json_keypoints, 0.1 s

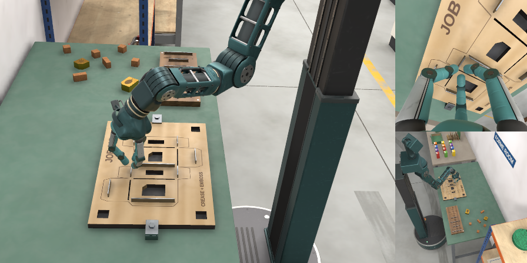R 456 267 61, 1 1 -100, -100 -1 -1, 13, tips 0 -15 152, 13 7 152, -13 7 152. Base. Camera 375 1215 853, -7 -80 -59, -100 4 6
{"arm": {"points": [455.0, 266.0, 180.5, 472.4, 267.1, 60.6, 439.3, 266.9, 60.4], "thumb": [0.0, -15.3, 152.3], "index": [12.5, 7.2, 152.2], "middle": [-12.8, 7.4, 152.1]}, "base": [0.0, 0.0, 0.000]}

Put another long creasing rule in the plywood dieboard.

{"arm": {"points": [454.8, 256.1, 193.3, 473.6, 255.0, 73.3, 436.8, 256.1, 73.2], "thumb": [0.0, -17.3, 152.3], "index": [13.6, 7.7, 152.2], "middle": [-14.7, 8.3, 152.1]}}
